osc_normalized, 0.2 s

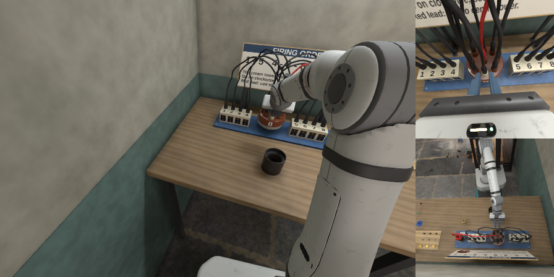R 699 23 151, 66 -8 -75, -12 -99 0, 19. Base. Camera 5 167 599, 72 15 -68, 21 -98 0

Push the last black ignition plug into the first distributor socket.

[-0.239, 0.028, 0.078, 0.000, 0.000, 0.000, 0.55, 0.000, 0.000, 0.000]
